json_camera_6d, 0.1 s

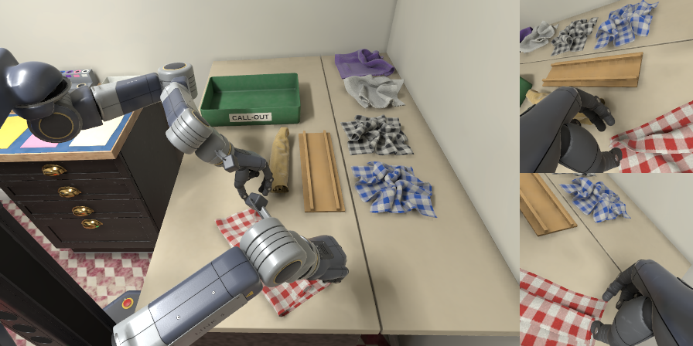R 99 186 622, -6 63 77, 89 -31 32, 17, tips 15 24 124, 15 70 126, 6 44 74, -10 40 66, -22 39 60. L -11 49 772, 11 81 57, -82 40 -41, 30, tips 15 -24 124, 24 -69 125, 6 -69 125, -10 -40 66, -22 -39 60. Base. Camera 641, -7 -72 -70
{"right": {"position": [0.099, 0.186, 0.622], "rotation": [-0.444, -0.712, 0.544, 0.894, -0.310, 0.324], "gripper": 0.017, "thumb": [0.015, 0.024, 0.124], "index": [0.015, 0.070, 0.126], "middle": [0.006, 0.044, 0.074], "ring": [-0.010, 0.040, 0.066], "little": [-0.022, 0.039, 0.060]}, "left": {"position": [-0.011, 0.049, 0.772], "rotation": [0.558, 0.426, -0.712, -0.822, 0.399, -0.406], "gripper": 0.030, "thumb": [0.015, -0.024, 0.124], "index": [0.024, -0.069, 0.125], "middle": [0.006, -0.069, 0.125], "ring": [-0.010, -0.040, 0.066], "little": [-0.022, -0.039, 0.060]}, "base": [0.000, 0.000, 0.000]}

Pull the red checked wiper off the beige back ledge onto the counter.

{"right": {"position": [0.101, 0.180, 0.615], "rotation": [-0.447, -0.704, 0.551, 0.894, -0.327, 0.308], "gripper": 0.017, "thumb": [0.015, 0.024, 0.124], "index": [0.015, 0.069, 0.126], "middle": [0.006, 0.044, 0.074], "ring": [-0.010, 0.040, 0.066], "little": [-0.021, 0.039, 0.060]}, "left": {"position": [-0.012, 0.040, 0.768], "rotation": [0.551, 0.440, -0.710, -0.827, 0.406, -0.390], "gripper": 0.030, "thumb": [0.015, -0.024, 0.124], "index": [0.024, -0.069, 0.126], "middle": [0.006, -0.070, 0.125], "ring": [-0.010, -0.040, 0.066], "little": [-0.021, -0.040, 0.059]}, "base": [0.000, 0.000, 0.000]}
